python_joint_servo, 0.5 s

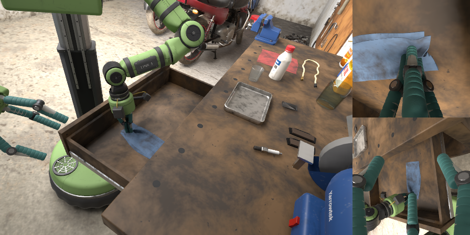R joints 110 14 -146 82 41 30 -92, 563 44 1007, 14 82 -56, 83 -41 -38, 76. L joints 40 47 -91 118 30 -82 36, 321 196 741, 15 16 -98, -69 -69 -22, 4. Torso joints 776. Camera 859 169 1315, -69 27 -68, 24 96 13
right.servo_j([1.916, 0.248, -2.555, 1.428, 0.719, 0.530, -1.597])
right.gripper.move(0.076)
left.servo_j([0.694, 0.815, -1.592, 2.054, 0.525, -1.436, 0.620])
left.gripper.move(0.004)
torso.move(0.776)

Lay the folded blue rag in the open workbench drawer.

left.servo_j([0.690, 0.813, -1.592, 2.057, 0.521, -1.438, 0.624])
left.gripper.move(0.030)
